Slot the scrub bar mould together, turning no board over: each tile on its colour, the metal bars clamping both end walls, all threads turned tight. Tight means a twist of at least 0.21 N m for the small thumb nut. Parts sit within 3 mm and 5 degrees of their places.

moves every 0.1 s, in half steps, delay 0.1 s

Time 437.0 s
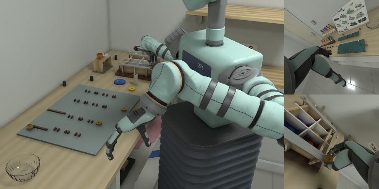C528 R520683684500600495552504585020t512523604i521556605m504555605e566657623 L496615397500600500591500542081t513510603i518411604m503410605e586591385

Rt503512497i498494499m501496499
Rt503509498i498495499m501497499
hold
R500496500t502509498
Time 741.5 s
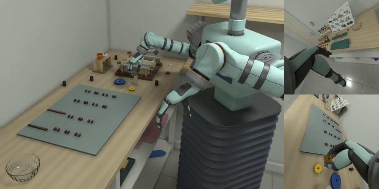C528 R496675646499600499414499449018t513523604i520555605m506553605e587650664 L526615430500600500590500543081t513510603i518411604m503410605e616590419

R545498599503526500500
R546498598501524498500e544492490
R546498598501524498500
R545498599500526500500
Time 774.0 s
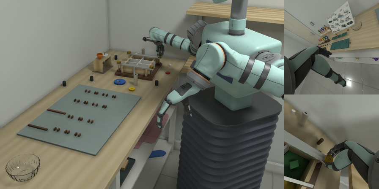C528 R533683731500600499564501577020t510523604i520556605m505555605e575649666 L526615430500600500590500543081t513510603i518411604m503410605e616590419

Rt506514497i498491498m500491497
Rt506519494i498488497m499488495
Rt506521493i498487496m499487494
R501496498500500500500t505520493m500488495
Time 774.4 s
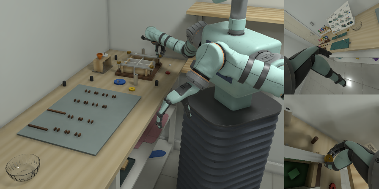C528 R533683730500600499574501568020t512524604i520556605m505555605e572650666 L526615430500600500590500543081t513510603i518411604m503410605e616590419

hold
hold
hold
R497496500497482497500t503517494i498490497m499491496
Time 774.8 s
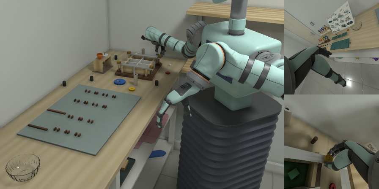C528 R534683730499600499574501567019t513524604i521556605m505554605e572650666 L526615430500600500590500543081t513510603i518411604m503410605e616590419

R496496502497462497500t501507498i499496499m500496499
R497496503498438499500t500499500i500501500m501500500
R499496502499416502500t500499500m501501500
R499496502499406502500t501499500i500502500m500502500
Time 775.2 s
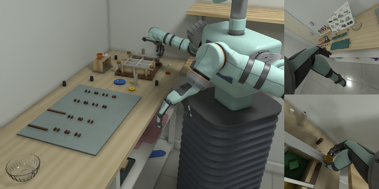C528 R533683731501600499538501592023t512522604i521557605m505557605e586645667 L526615430500600500590500543081t513510603i518411604m503410605e616590419

R500496500499404502500t501498500i500502500m500502499
R500498500499406502500t501497500i500503500m500502499
R500498500497406503500i500501500
R503496500497408503500m500501500
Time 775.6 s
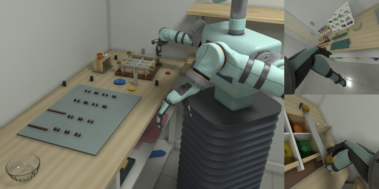C528 R533683730501600498475502597027t513520604i521560605m505559605e598640667 L526615430500600500590500543081t513510603i518411604m503410605e616590419

R504496501499408502500t500499500m500501500
R503498503499406502500i500501500e501488506
R500496503499406504500i499501500
R499496502499408504500
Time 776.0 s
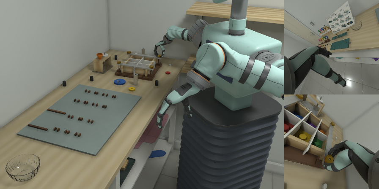C528 R533683731501600498413502550029t513518604i521560605m505560605e602635668 L526615430500600500590500543081t513510603i518411604m503410605e616590419

R500498500499408502500
R500498500499406502500
R500496500499408502500
R498496499499418502500
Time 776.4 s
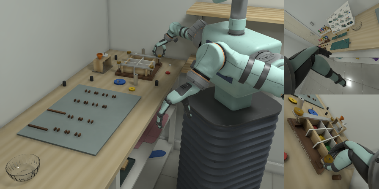C528 R533683731500600498402500482029t513518604i520560605m505560605e586632674 L526615430500600500590500543081t513510603i518411604m503410605e617590419

R498496499500434500500
R501496498501462498500
R503494497501486498500
hold
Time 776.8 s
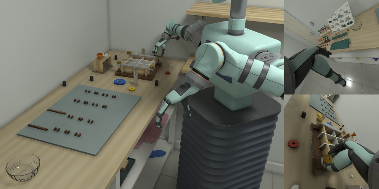C528 R533683731500600498412499452029t513518604i520560605m505560605e570627677 L526615430500600500590500543081t513510603i518411604m503410605e616590419

hold
hold
hold
R498498499500502500500t500504500i500496500m500496500
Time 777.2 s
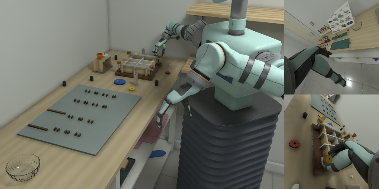C528 R533683731500600498412500452029t513518604i520560605m505560605e570627677 L526615430500600500590500543081t513510603i518411604m503410605e616590419

R501498498500508500500
R503496500500520500500t500504500i500496500
R501496498500536500500i500499500m500501500
R501498498501566498500t501515496i499495498m500496498
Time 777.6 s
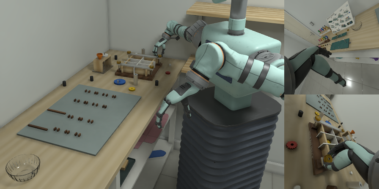C528 R533683731501600498406500466023t512520604i520556605m505557605e579630676 L526615430500600500590500543081t513510603i518411604m503410605e616590419

R503498497501594498500t503526491i499489497m500490496e616534463
R503496497500604500500t505530488i498487496m499488495
R500494497502606501500i498485495m499488496
R497496495503606500500t506526489i498485495e553510474
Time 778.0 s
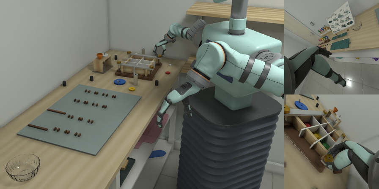C528 R534683731502600498408503540018t510524604i520556605m505554604e601633669 L527614430500600500590500543081t513510603i518411604m503410605e616590419

R497496495503606500500t506523491i499486496m500491497
R497496497503606500500t506520493i499489497m501492497e502516491
R497496497501606498500t506516495i499491498m501493498
R496496499501606498500t506513496i498493498m500495498
